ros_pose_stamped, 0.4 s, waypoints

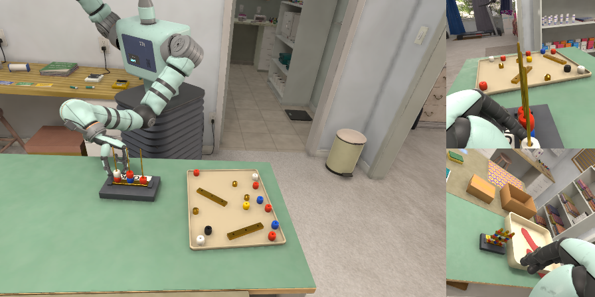R 406 3 474, 0 0 -100, 100 0 0, 81, tips 13 -10 103, 18 89 104, 3 90 105. L 539 390 64, 41 49 -77, 77 -64 0, 14, tips 13 -21 105, 13 -57 106, 6 -38 54. Base. Camera 882 936 536, -73 -44 -53, -56 82 9
right_pose: {position: {x: 0.4056, y: 0.0034, z: 0.4738}, orientation: {x: -0.707, y: -0.707, z: -0.001, w: 0.000}}
right_gripper: {position: 0.0806}
right_thumb: {thumb_x: 0.0126, thumb_y: -0.0103, thumb_z: 0.1033}
right_index: {index_x: 0.0178, index_y: 0.0890, index_z: 0.1043}
right_middle: {middle_x: 0.0034, middle_y: 0.0896, middle_z: 0.1053}
left_pose: {position: {x: 0.5390, y: 0.3904, z: 0.0642}, orientation: {x: -0.852, y: -0.396, z: -0.309, w: 0.146}}
left_gripper: {position: 0.0137}
left_thumb: {thumb_x: 0.0129, thumb_y: -0.0210, thumb_z: 0.1049}
left_index: {index_x: 0.0127, index_y: -0.0568, index_z: 0.1057}
left_middle: {middle_x: 0.0059, middle_y: -0.0378, middle_z: 0.0539}
base: {forward: 0.0000, left: 0.0000, turn_left: 0.000}

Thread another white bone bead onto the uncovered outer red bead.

right_pose: {position: {x: 0.4054, y: 0.0033, z: 0.4739}, orientation: {x: -0.707, y: -0.707, z: -0.001, w: 0.000}}
left_pose: {position: {x: 0.5331, y: 0.3834, z: 0.0724}, orientation: {x: -0.852, y: -0.396, z: -0.309, w: 0.146}}
left_gripper: {position: 0.0142}
left_thumb: {thumb_x: 0.0130, thumb_y: -0.0208, thumb_z: 0.1049}
left_index: {index_x: 0.0127, index_y: -0.0584, index_z: 0.1058}
left_middle: {middle_x: 0.0053, middle_y: -0.0373, middle_z: 0.0612}
